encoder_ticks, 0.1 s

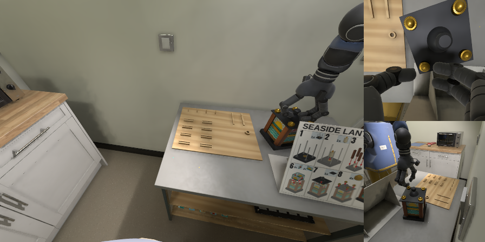R joints 139 36 -142 111 -59 29 -121, 726 -296 208, 0 0 -100, 11 -99 0, 28, tips 0 -26 158, 15 24 160, -15 25 160. Torso joints 590. Base. Camera 134 21 612, 70 24 -68, 32 -95 0
3632,2454,428,3309,1376,2374,670,28,0,-26,158,15,24,160,-15,25,160,590,0,0,2048

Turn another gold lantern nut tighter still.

3599,2477,470,3313,1341,2348,610,28,0,-27,158,15,24,160,-15,25,160,589,0,0,2048
